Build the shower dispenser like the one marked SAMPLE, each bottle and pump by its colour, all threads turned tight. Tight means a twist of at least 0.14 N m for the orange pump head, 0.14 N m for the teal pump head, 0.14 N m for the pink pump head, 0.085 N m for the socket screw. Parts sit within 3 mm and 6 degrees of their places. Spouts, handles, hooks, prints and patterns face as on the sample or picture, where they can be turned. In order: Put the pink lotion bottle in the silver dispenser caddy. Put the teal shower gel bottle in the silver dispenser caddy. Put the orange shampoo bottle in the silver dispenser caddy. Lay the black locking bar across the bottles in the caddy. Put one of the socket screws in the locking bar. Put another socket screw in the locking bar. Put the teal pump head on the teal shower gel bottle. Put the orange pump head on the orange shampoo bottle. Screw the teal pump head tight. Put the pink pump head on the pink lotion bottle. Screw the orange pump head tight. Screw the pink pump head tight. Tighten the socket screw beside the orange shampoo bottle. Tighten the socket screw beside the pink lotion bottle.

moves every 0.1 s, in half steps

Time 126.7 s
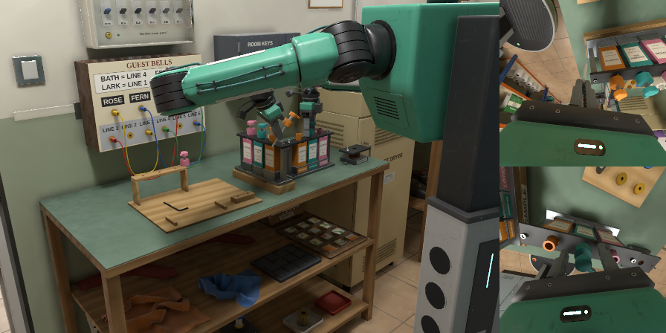C519 R555611665501600500532499595058e646556641 L522597601536590526464488592005e455541506

R501496498499384502500
R503498499499394502500
R503496499500414500500
R503498499500442500500
R502498497500472500500
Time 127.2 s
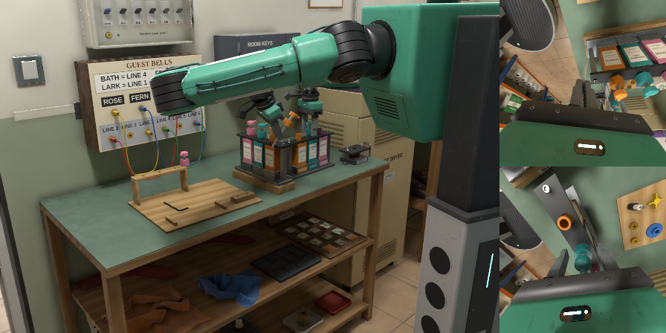C519 R555611665500600500458500591058e646552643 L522597601536590526464488592005e455541506

hold
hold
R503498499500502500468
hold
hold
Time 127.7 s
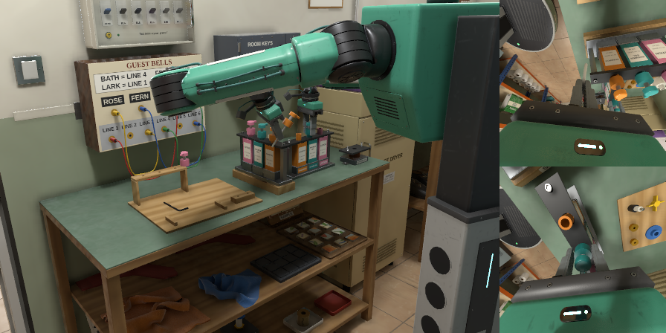C519 R555611665501600500457500590031e646552643 L522597601536590526464488592005e455541506

hold
hold
hold
R503498499501514503500
R503498499501540503500e496514495
R504498498500570500500
